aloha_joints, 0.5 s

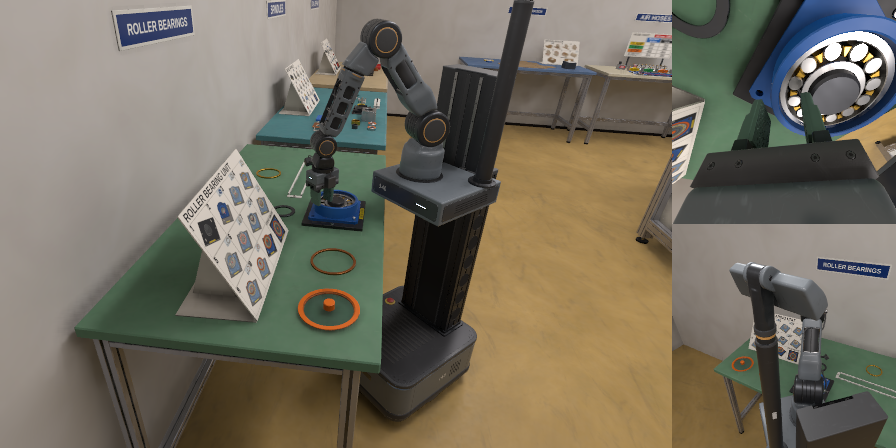R joints 23 29 129 -3 22 67, 370 -136 76, -2 -1 -100, -100 -5 2, 40. Torso joints 585. Base. Camera 1133 857 677, -56 -67 -49, -78 62 5
[0.402, 0.513, 2.257, -0.054, 0.383, 1.173, 0.42, 0.585, 0.000, 0.000, 0.000]

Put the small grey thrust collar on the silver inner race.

[0.466, 0.449, 2.407, -0.030, 0.290, 0.926, 0.87, 0.585, 0.000, 0.000, 0.000]
